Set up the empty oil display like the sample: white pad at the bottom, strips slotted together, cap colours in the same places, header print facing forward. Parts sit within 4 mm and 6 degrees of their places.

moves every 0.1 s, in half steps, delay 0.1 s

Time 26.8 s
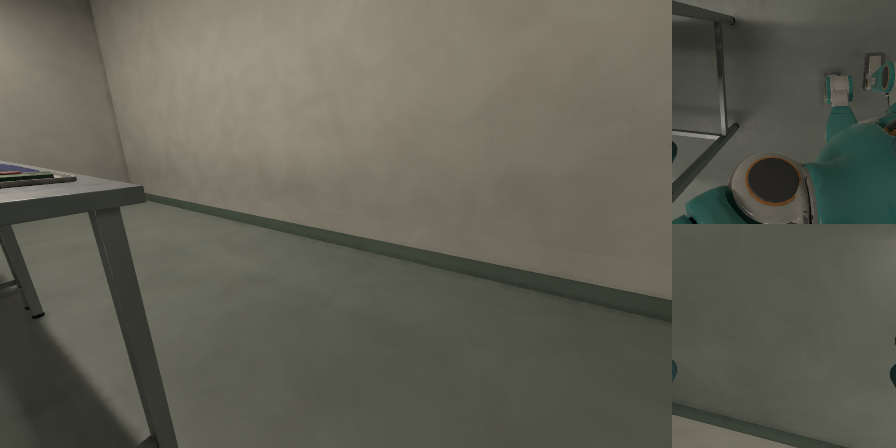C518 R554452268527596506411522539126t500425646i512574647m488574647e605409234 L479445281489599511584515447126t500575645i512426647m488426647e412404271

B565490537
B568490539
B570490540
B571489541
B572489542
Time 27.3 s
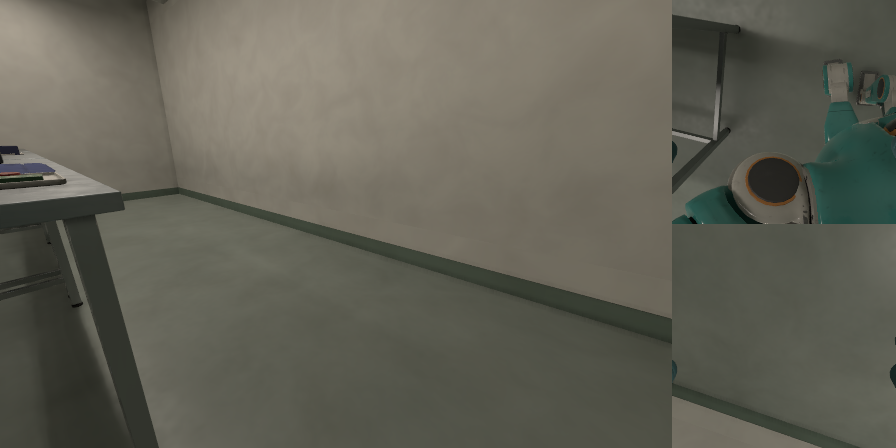C518 R549451271527596507410522538126t500425646i512574647m488574647e601408236 L474443282489599510585515449126t500575645i512426647m488426647e407402270

B574489542
B575489543
B575489543
B575488543
B575488543
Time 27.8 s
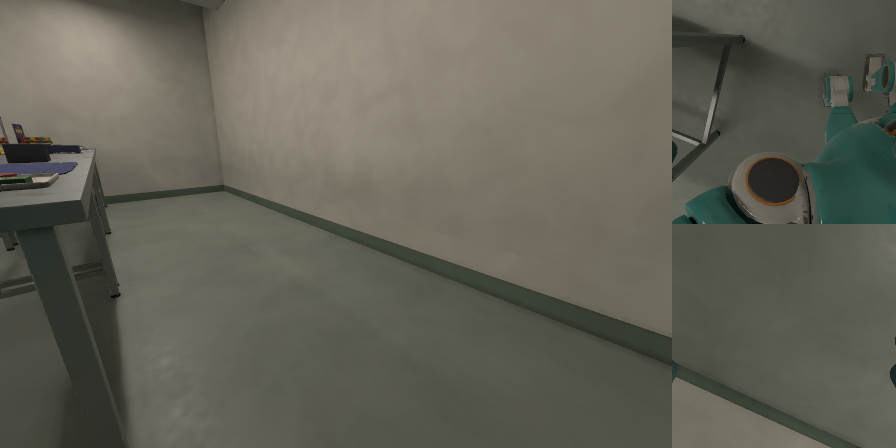C517 R551451270527596506411522539126t500425646i512574647m488574647e602408234 L476444282489599510584515448126t500575645i512426647m488426647e408403271

B575489543
B574489543
B573489542
B571489541
B569490540
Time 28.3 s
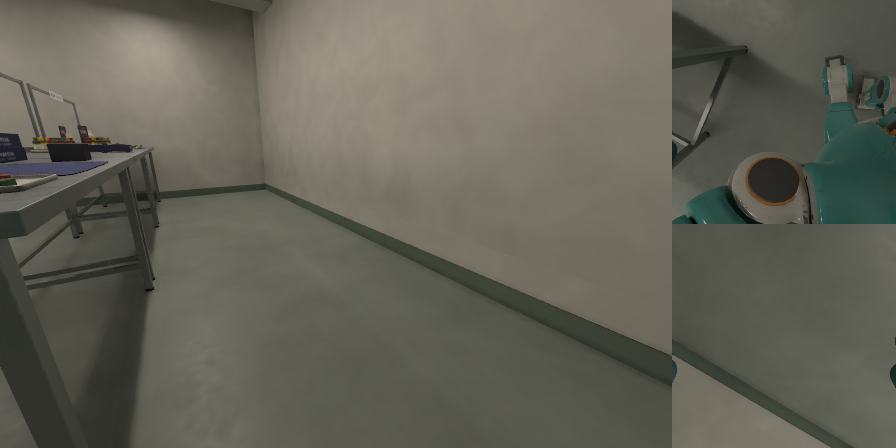C517 R549451272527596506411522540126t500425646i512574647m488574647e599408236 L474443285489599511583515447126t500575645i512426647m488426647e406402274

B568490539
B565490537
B563490536
B560490534
B557491532
